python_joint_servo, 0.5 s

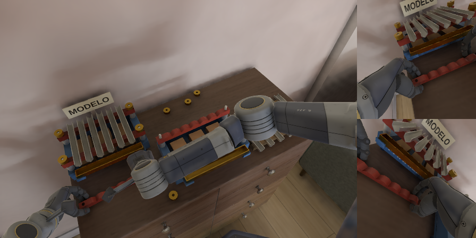R joints -28 63 -79 57 21 -83 92, 466 205 919, 5 -1 -100, 100 -6 5, 27, tips 15 26 124, 24 68 125, 6 68 125, -10 40 66, -21 39 59. L joints 86 45 -73 80 73 -65 -17, 478 395 920, -2 -34 -94, -100 6 0, 28, tips 15 -25 124, 24 -68 125, 6 -68 125, -10 -40 66, -21 -39 59. Torso joints 666. Base. Camera 115 224 1588, 56 -28 -78, -53 -85 -7
right.servo_j([-0.490, 1.092, -1.376, 0.988, 0.362, -1.454, 1.598])
right.gripper.move(0.027)
right.move_thumb(0.015, 0.026, 0.124)
right.move_index(0.024, 0.068, 0.125)
right.move_middle(0.006, 0.068, 0.125)
right.move_ring(-0.010, 0.040, 0.066)
right.move_little(-0.021, 0.039, 0.059)
left.servo_j([1.497, 0.788, -1.265, 1.397, 1.266, -1.139, -0.304])
left.gripper.move(0.028)
left.move_thumb(0.015, -0.025, 0.124)
left.move_index(0.024, -0.068, 0.125)
left.move_middle(0.006, -0.068, 0.125)
left.move_ring(-0.010, -0.040, 0.066)
left.move_little(-0.021, -0.039, 0.059)
torso.move(0.666)
base.move(0.000, 0.000, 0.000)

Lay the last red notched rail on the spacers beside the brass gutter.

right.servo_j([-0.487, 1.099, -1.396, 0.987, 0.377, -1.448, 1.608])
right.gripper.move(0.017)
right.move_thumb(0.015, 0.031, 0.124)
right.move_index(0.024, 0.063, 0.125)
right.move_middle(0.006, 0.063, 0.125)
right.move_little(-0.021, 0.040, 0.059)
left.servo_j([1.498, 0.784, -1.266, 1.392, 1.265, -1.137, -0.311])
left.gripper.move(0.018)
left.move_thumb(0.015, -0.030, 0.124)
left.move_index(0.024, -0.063, 0.125)
left.move_middle(0.006, -0.063, 0.125)
